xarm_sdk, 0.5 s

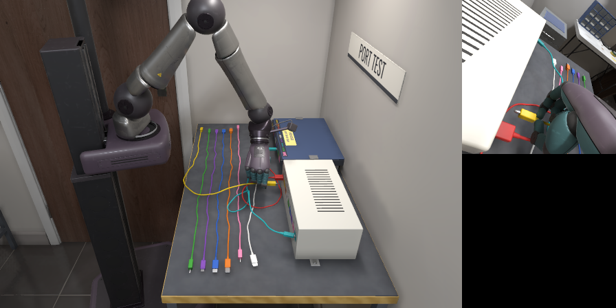R 425 -196 50, 5 -3 -100, -39 -92 1, 0, tips 17 37 106, 19 52 108, 7 45 63, -10 43 56, -22 41 51. Base. Camera 104 -1018 710, 21 82 -52, 97 -26 -1
arm.set_servo_cartesian([424.7, -196.5, 49.7, 179.6, -3.0, -22.8])
arm.set_gripper_position(0)
arm.move_thumb(16.8, 36.9, 106.0)
arm.move_index(19.0, 51.9, 108.2)
arm.move_middle(6.6, 45.0, 62.5)
arm.move_ring(-9.9, 42.6, 55.9)
arm.move_little(-21.6, 41.4, 51.2)
base.move(0.0, 0.0, 0.0)

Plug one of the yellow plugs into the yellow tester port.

arm.set_servo_cartesian([442.4, -201.8, 49.5, 180.3, -4.6, -23.9])
arm.move_thumb(17.8, 41.9, 104.0)
arm.move_index(20.0, 46.9, 105.2)
arm.move_middle(6.6, 45.1, 62.4)
arm.move_ring(-10.2, 42.4, 55.9)
arm.move_little(-21.0, 40.6, 52.0)
